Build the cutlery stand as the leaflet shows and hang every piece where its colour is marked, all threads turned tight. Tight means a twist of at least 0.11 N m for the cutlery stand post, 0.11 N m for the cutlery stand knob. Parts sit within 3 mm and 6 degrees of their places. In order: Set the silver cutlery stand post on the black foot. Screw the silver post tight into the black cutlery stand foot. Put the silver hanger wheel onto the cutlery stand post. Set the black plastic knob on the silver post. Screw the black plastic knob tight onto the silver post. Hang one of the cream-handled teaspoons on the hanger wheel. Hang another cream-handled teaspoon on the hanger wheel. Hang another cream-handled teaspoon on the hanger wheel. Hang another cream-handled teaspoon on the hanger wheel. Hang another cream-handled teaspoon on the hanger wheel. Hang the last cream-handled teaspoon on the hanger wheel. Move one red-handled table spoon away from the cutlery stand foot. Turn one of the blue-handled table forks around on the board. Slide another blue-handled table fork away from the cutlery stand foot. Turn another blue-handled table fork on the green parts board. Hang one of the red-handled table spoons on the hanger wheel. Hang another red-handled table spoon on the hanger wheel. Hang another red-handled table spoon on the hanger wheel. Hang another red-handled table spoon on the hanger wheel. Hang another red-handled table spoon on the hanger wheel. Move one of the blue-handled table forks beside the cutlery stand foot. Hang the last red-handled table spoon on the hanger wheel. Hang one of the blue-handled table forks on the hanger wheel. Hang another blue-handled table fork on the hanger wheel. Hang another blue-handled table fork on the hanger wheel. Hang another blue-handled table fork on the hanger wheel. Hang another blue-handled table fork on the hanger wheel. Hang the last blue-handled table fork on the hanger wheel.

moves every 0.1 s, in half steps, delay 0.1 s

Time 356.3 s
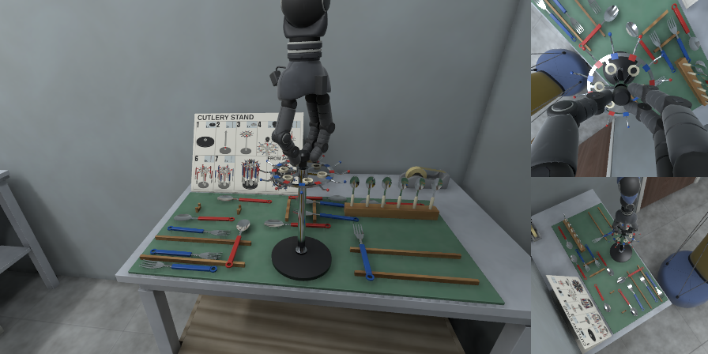C527 R514550381500600500583500556019t500478677i515522678m485518678e593416327

R496498498502590499500t500510497i500490497m500493498e503514498
R496496498500594500500t500511496i500489497
R497496500500596500500t500512496m500492498
R497498500500598500500e505514494
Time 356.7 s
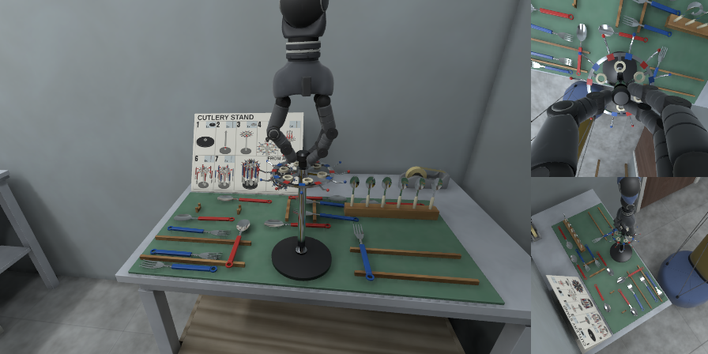C527 R514550381500600500600500493019t500478677i515522678m485517678e594418327

R497498500500596500500m500493497
R498496497500596500500e505512494
R499498498500596500500
R497498500500596500500
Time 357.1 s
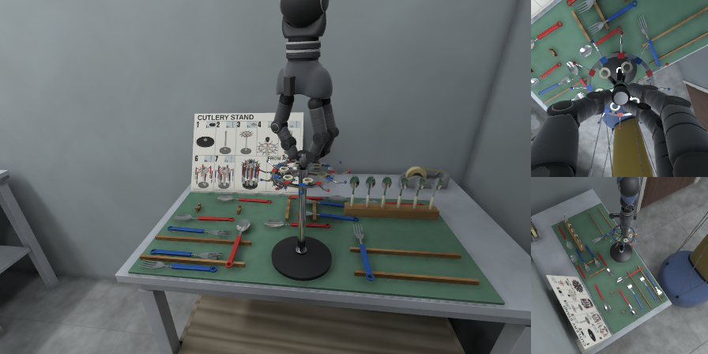C527 R514550382500600500570500428018t500478677i515521678m485517678e595420326

R498498497499596498500e503510498
R498498497499596498500
R498498497502596499500
R500498497502596499500e507512492
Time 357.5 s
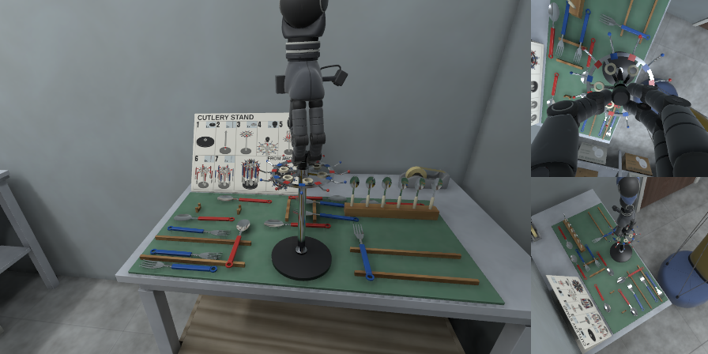C527 R514550382500600500505500400018t500478677i515521678m485517678e595422326

R499498496500598500500
R498498497500598500500e503510498
R498498497500596500500
R498498497500596500500
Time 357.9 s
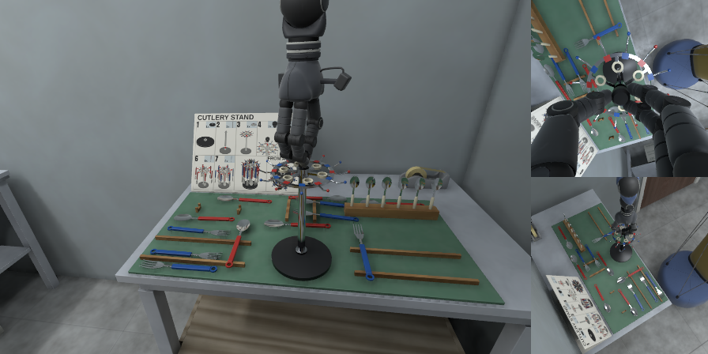C527 R514550382500600501437501422018t500478677i515521678m485517678e596424325

R499498496500598500500e504512495
R499498496500596500500
R496498495500594500500
R496498495500596500500e507512492
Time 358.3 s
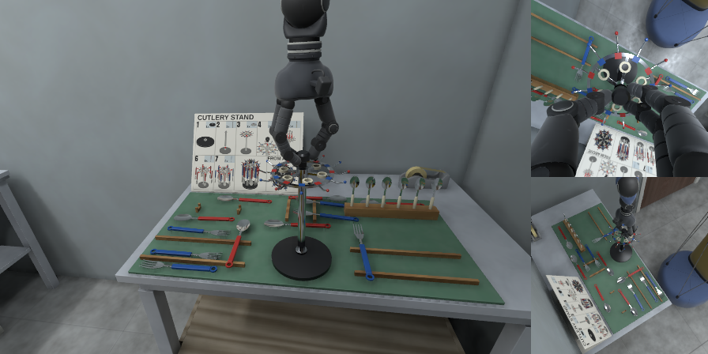C527 R515550382500600500401500484018t500478677i515521678m485517678e596426325

R498498494500596500500
R496498495500594500500e504508495
R496498495500594500500
R495498494500596500500
